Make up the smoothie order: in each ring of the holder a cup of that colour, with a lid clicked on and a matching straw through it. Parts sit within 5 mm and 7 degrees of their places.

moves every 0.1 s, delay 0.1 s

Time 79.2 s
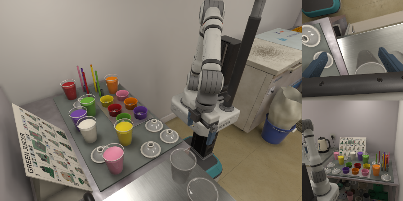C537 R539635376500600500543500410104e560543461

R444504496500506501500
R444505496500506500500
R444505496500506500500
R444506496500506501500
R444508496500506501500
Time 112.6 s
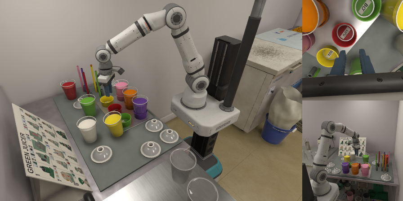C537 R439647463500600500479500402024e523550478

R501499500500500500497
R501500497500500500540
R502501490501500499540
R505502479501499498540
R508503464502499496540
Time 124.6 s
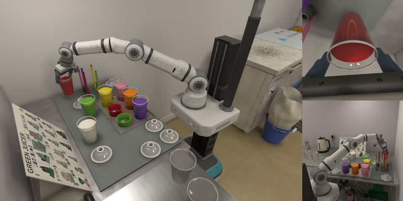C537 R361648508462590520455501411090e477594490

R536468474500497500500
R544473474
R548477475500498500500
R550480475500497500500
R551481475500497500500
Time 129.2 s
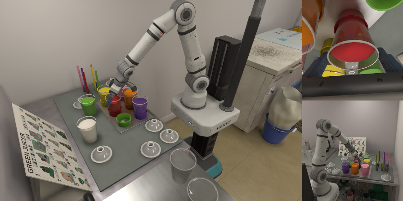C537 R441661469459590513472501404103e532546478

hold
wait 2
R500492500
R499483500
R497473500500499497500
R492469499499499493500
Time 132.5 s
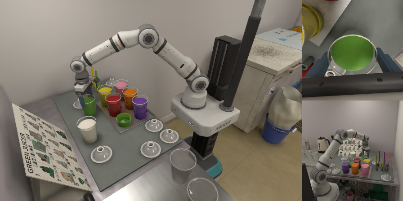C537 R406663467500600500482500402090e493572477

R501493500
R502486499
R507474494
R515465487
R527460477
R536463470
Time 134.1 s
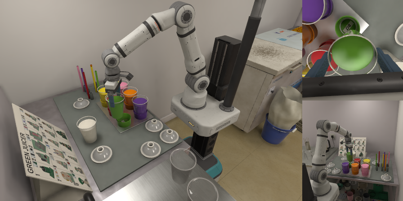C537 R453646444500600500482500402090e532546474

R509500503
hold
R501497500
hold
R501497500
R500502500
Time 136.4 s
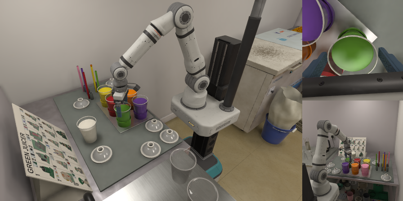C537 R459662446500600500482500402104e529548472

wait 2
R500492500
R500483500
R504473499
R509470496
R521476491
R534487485500500500460
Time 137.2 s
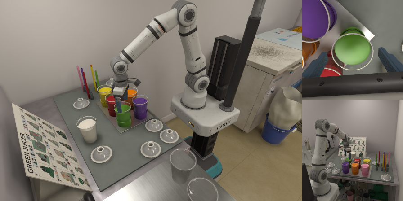C537 R460652445500600500482500402104e535545474

R545499481500500499460
R549506479500500499460
R550513480500500500460
R550517480500500500460
R550520481500500500464
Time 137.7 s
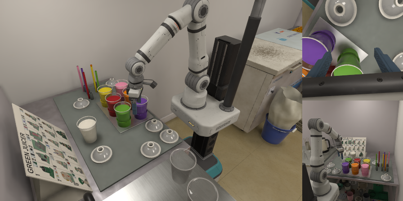C537 R481652436500600501482501402082e548542475

R549522482
R548523482
R548523482
R546524483
R543523484
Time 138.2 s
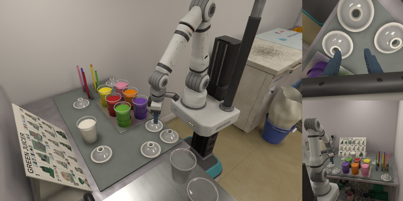C537 R506663425499600501482501402046e554541474

R534518488
R523511492
R511505496
hold
hold
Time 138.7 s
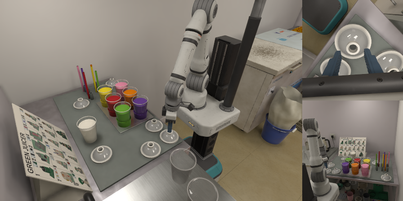C537 R521671420499600501482501402046e555541470

hold
hold
hold
R499501499
hold
hold
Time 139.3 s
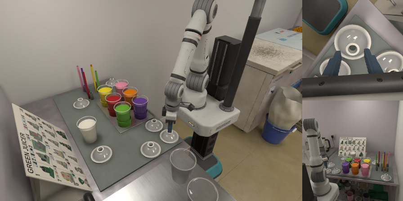C537 R521671419500600501482501402046e555541470

hold
hold
R500505500500500500497
R500511501500500500496
R500516501
R500516500
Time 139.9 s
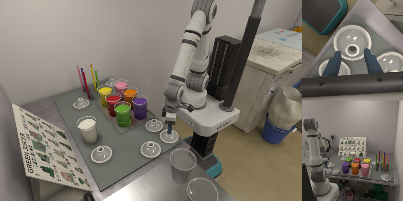C537 R521673419500600501482501402045e553542468

R500513500500500500497
R500509500
R500505500499500500497
hold
R500500500500500500497
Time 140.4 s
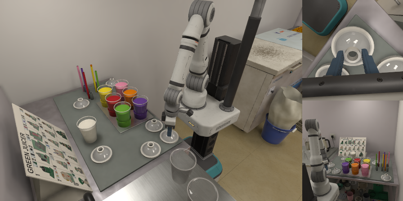C537 R521679419500600500482500402036e550544463

hold
R501499500500500500497
hold
R500498500500500500497
R499492501
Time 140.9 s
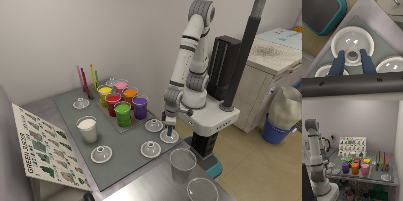C537 R521679419500600500482500402031e550543463

R498483502
R493470508
R486461514
R479457521
R475458526
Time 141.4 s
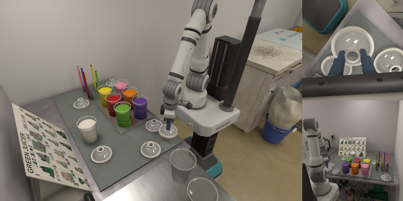C537 R518668422500600500482500402030e556541473

R473460528
R471462530
R469466532
R466472534
R463482537501500500500
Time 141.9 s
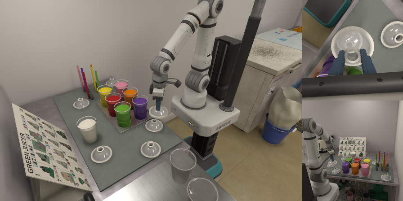C537 R505648437500600500482500402030e566539487

R461491539
R461498539
R463500537
R471501529
R480500520
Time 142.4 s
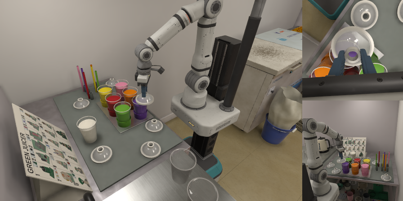C537 R487643457501600500482500402030e563539486

R490500510
hold
hold
hold
hold
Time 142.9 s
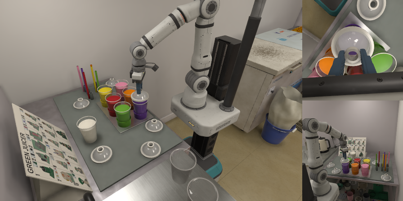C537 R482643462500600500482501402030e560540485

R500506499
R500511499
R500514500
R500512500
R501512500
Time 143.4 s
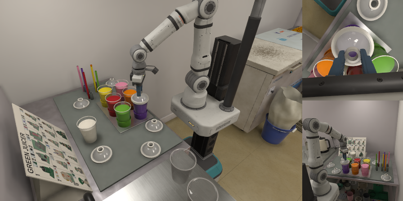C537 R482647462500600501482501402030e558540484

R500513500
R500514500
R500518500
R500519500
hold
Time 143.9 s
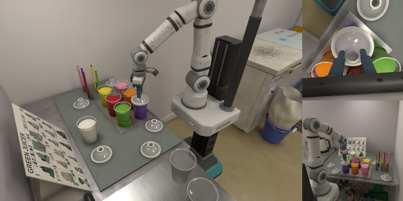C537 R482649462499600500482500402030e556540484

hold
R500511500
R500504500
R500499500
R500496500
hold
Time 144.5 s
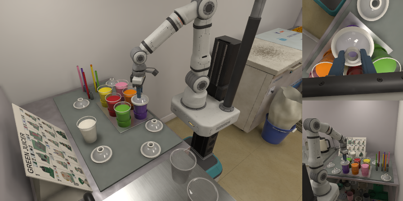C537 R482649462500600501482501402030e557540484

hold
R500498500
R500501500500500500516
hold
hold
hold
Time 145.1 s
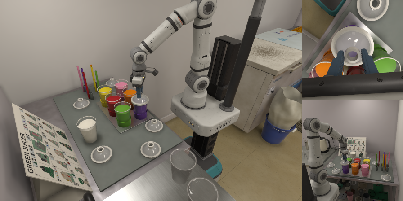C537 R482649462500600501482501402039e556540484

hold
hold
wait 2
R500493500
R501486499
R504481496
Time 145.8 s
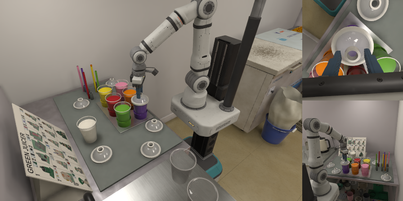C537 R481648462500600501482501402046e557540484

R509481492
R517490485
R525503478
R529518473
R529528473
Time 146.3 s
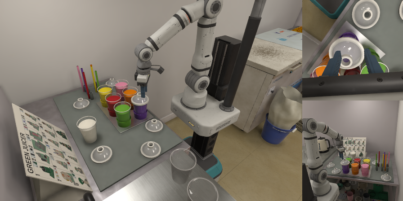C537 R489644455500600501482501402046e564539486

R526536475
R521541477
R515544480
R511543484
R507533489
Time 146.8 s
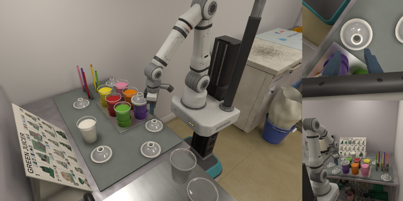C537 R500663442500600501482501402046e557540481

R505521493
R502509497
R501503499
hold
hold
R500505500500500500497
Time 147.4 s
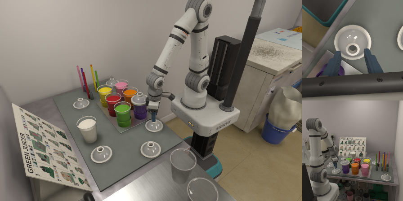C537 R501671440500600501482501402046e550541475

R500511500500500500496
R500516500
R500516500
R500513500500500500497
R500509500
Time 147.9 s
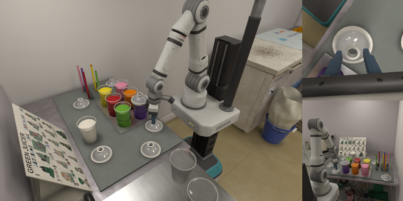C537 R501677440500600501482501402042e546543472

R500505500500500500497
hold
R500500500500500500497
hold
R500499500500500500497
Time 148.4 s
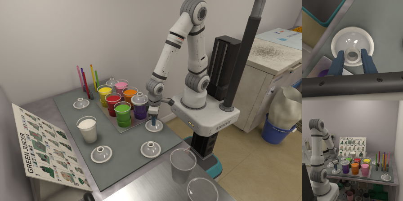C537 R501679440500600501482501402033e544543470

hold
R500499500
R500492500500500500497
R501482500
R502467500
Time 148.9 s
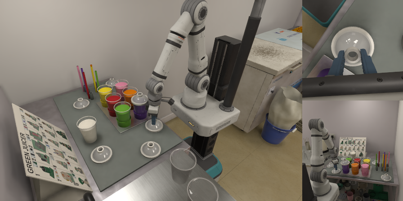C537 R501677440501600501482501402031e544543471

R503455499
R503447500
R502445502
R497445507
R492447513
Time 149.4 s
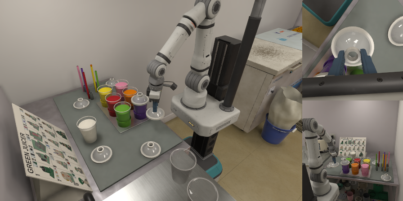C537 R502653440500600501482501402031e561540483

R484454522
R476462530
R469473536500500500500
R465482540
R463491542
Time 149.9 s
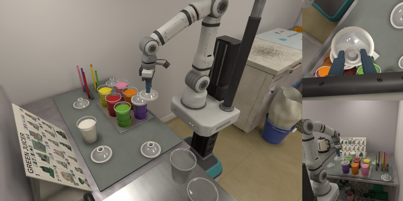C537 R492633454500600500482500402031e571540489

R462497543
R462504543
R462510542
R464520538
R468527533
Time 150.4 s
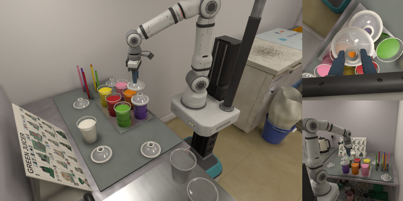C537 R474633476501600500482500402031e562539486

R477526524
R486519515
R494511507
hold
hold
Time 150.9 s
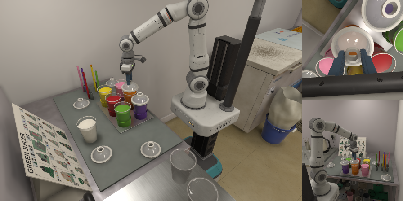C537 R466643485501600500482500402031e549541486

hold
R500506500
R500512500
R500514500
R499513500
R499512500
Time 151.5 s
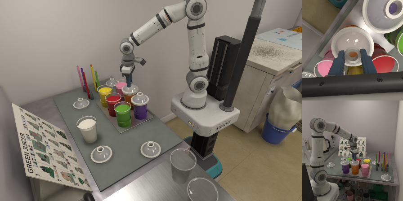C537 R466646485501600500482500402031e547541486

R500513500
R500514500
R500518500
R500519500
hold
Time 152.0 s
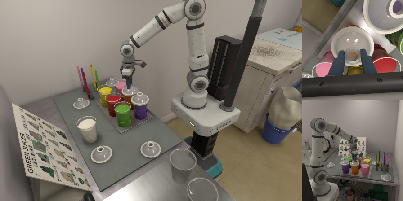C537 R466649485499600500482500402031e545541486

hold
R500511500
R500504500
R500500500
R500497500
R500496500
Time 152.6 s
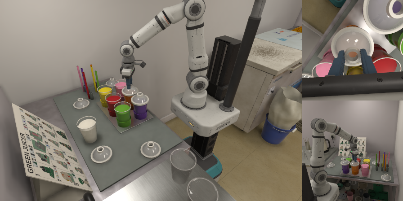C537 R466649485500600500482500402031e545542486

hold
hold
hold
R500495500
R501490500
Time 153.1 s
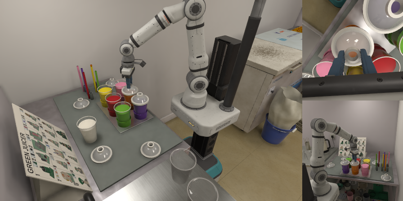C537 R466648485500600500482500402031e546541486

R501486500
R500487500
R499492500
hold
hold
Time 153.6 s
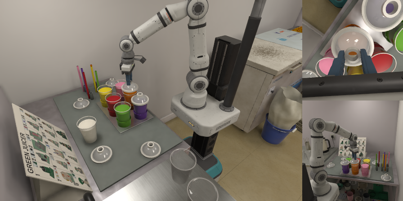C537 R466643485500600500482500402031e549541486

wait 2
R500506500
R500511500
R500514500
R500513500
R500513500
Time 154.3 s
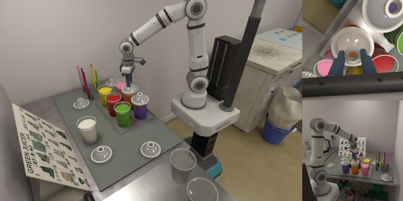C537 R466646485501600500482500402031e547541486

R500513500
R500515500
R500520500
R500522500
hold
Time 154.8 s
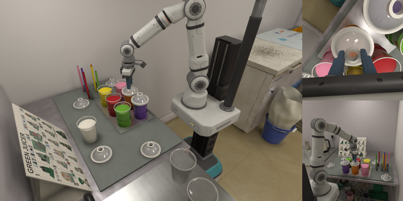C537 R466649485499600500482500402031e545541486

hold
R500513500
R500505500
R500500500
R500497500
R500496500
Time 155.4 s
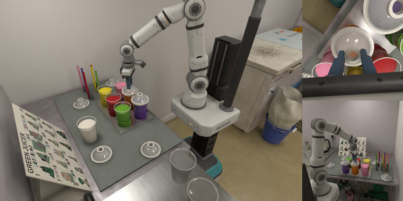C537 R466649485500600500482500402031e545542486

hold
hold
R500501500
R500505500500500500515
hold
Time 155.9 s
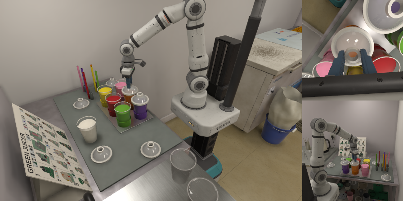C537 R466648485500600500482500402031e546541486

hold
hold
R500501500
hold
hold
hold
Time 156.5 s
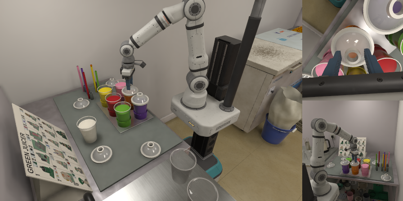C537 R466649485500600500482500402046e545542486

R500492499
R500485498
R501480491500499500500
R502482481500498500500
R504489466500497500500
R506498454500497500500
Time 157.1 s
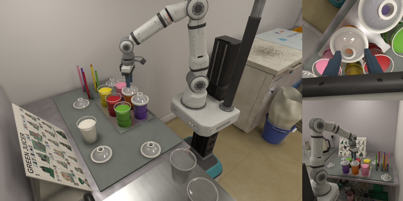C537 R466643481500600500483500401046e549541486

R508504447500497500500
R510507445500497500500
R515509447499496499500
R520511449499496500500
R526513453499496500500
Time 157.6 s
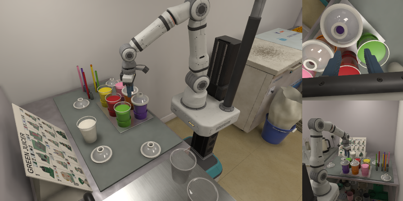C537 R470644455500600501489501401046e548541481

R531516456499497500500
R530519456499497500500
R527522456500497500500
R522524454500497499500
R519525454499497499500
